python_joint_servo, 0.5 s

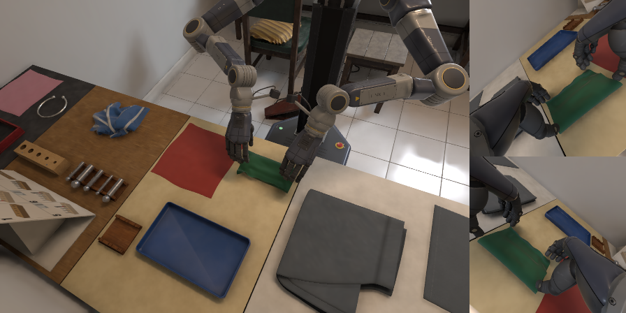R joints 36 65 -89 89 40 -59 51, 571 -75 65, 2 12 -99, 98 18 4, 56, tips 15 11 125, 21 82 125, 4 82 125, -12 83 122, -28 85 109. L joints 35 64 -88 88 39 -59 50, 572 72 65, 2 -11 -99, -98 19 -4, 56, tips 15 -12 125, 21 -82 125, 4 -82 125, -12 -83 122, -28 -85 109. Torso joints 562. Base. Camera 1055 191 800, -49 -33 -81, -44 89 -9
right.servo_j([0.623, 1.128, -1.550, 1.552, 0.691, -1.022, 0.895])
right.gripper.move(0.056)
right.move_thumb(0.015, 0.011, 0.125)
right.move_index(0.021, 0.082, 0.125)
right.move_middle(0.004, 0.082, 0.125)
right.move_ring(-0.012, 0.083, 0.122)
right.move_little(-0.028, 0.085, 0.109)
left.servo_j([0.610, 1.117, -1.532, 1.542, 0.687, -1.030, 0.872])
left.gripper.move(0.056)
left.move_thumb(0.015, -0.012, 0.125)
left.move_index(0.021, -0.082, 0.125)
left.move_middle(0.004, -0.082, 0.125)
left.move_ring(-0.012, -0.083, 0.122)
left.move_little(-0.028, -0.085, 0.109)
torso.move(0.562)
base.move(0.000, 0.000, 0.000)

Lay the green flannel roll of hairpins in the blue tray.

right.servo_j([0.651, 1.111, -1.566, 1.622, 0.646, -1.069, 0.945])
right.move_middle(0.004, 0.083, 0.125)
left.servo_j([0.643, 1.097, -1.551, 1.613, 0.642, -1.070, 0.923])
left.move_thumb(0.015, -0.011, 0.125)
left.move_index(0.021, -0.083, 0.125)
left.move_middle(0.004, -0.081, 0.125)
